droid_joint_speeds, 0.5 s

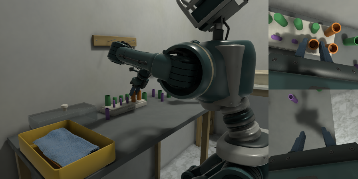R joints -4 91 26 128 -85 95 38, 352 -370 183, 24 0 -97, 1 -100 0, 47. L joints 103 2 -108 85 -111 71 91, 548 -60 95, 57 1 -82, 1 -100 0, 35. Torso joints 288. Base. Camera -237 741 345, 68 -70 -20, -72 -69 -2

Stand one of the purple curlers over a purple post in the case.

[0.00, 0.00, 0.00, 0.00, 0.00, 0.00, 0.00, 0.57, 0.07, 0.03, 0.06, 0.05, 0.06, 0.06, -0.03, 0.68, 0.000, 0.000, 0.000, 0.000]
